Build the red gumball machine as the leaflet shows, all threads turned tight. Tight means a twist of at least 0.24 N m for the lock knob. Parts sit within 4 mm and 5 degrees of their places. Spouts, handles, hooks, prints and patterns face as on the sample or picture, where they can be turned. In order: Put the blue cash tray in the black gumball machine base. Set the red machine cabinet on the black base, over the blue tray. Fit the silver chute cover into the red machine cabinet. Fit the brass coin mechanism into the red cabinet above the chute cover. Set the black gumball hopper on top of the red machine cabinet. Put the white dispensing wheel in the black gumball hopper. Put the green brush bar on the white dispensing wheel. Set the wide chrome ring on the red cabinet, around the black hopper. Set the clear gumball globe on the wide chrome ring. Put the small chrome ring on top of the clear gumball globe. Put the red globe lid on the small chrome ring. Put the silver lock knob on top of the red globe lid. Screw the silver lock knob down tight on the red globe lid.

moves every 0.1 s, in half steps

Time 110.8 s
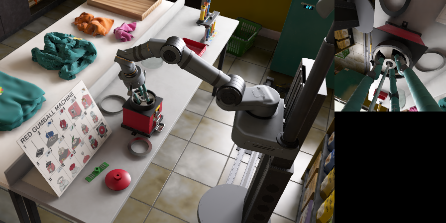C543 R492797594528593522425536445039e522701561

R500510500
R500510500
R500508500
R500500500
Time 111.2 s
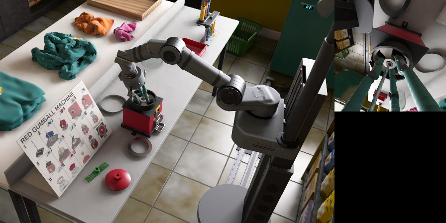C543 R492798594527594522424535445039e521702561

hold
hold
hold
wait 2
R500500500500500500511
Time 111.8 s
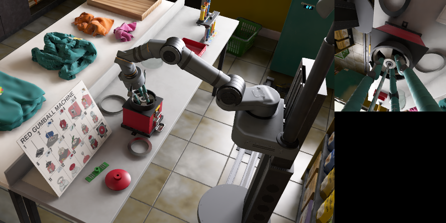C543 R492798594528594522425535445039e521702561

hold
hold
hold
R500502500
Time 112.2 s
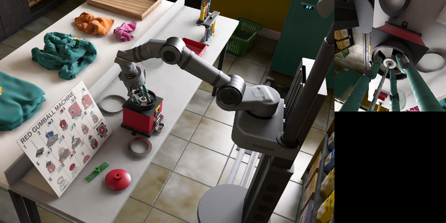C543 R492798594527594522424535445050e521702561

hold
hold
R497492497
R493476494
R484452489
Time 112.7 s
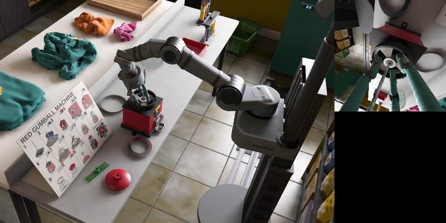C543 R491796593527594522424535445050e522701560

R480434484500498500500
R475426478498494499500
R473432471496486501488
R470454454493474502500
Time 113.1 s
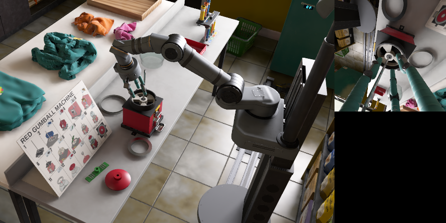C543 R486781589526594522427534440050e522697558

R465480434491460502500
R458504413489448503500
R455522402487440502500
R455532397489438503500
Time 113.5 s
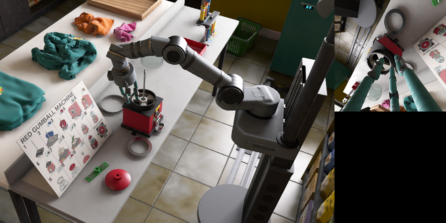C543 R477781572516596522453527416038e522694548

R455536397490436505500
R456538398492436506500
R458542399494436505500
R458544400498436506500
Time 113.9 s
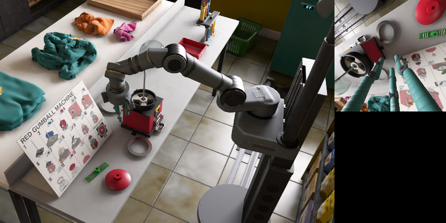C543 R468789550503598522497522402038e522696536

R455546402500436506500
R458546400500436506500
R458548400502436507500
R457548402507436506500
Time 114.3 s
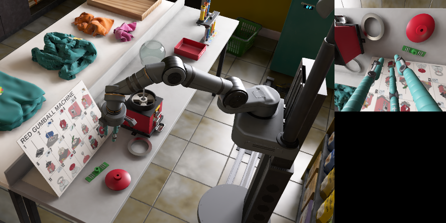C543 R460799528489597521541524412038e520701523

R459548405509438507500
R464544415509444507500
R470536431507454506500
R478524452505468504500
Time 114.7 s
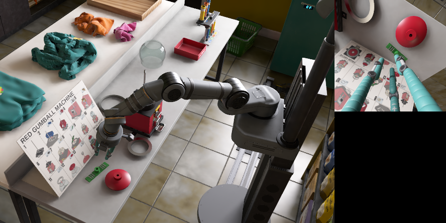C543 R453808509477595520572531438038e520711512

R485514473503480503500
R493506488
hold
hold
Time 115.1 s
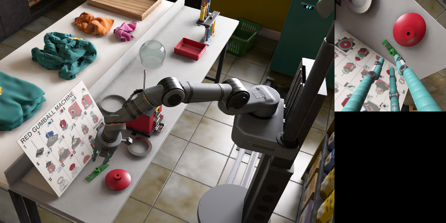C543 R451810506474595519577533445038e520713509

hold
hold
hold
R499500502
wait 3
R500504500
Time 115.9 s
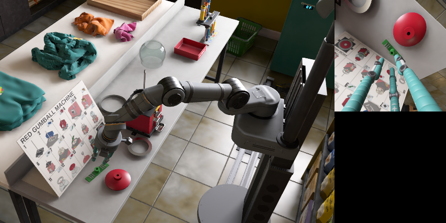C543 R451810506474595519577533445038e520713510

R500518500e501520496
R500534500e501536496
R500544500e501544498
R498540499e501540498
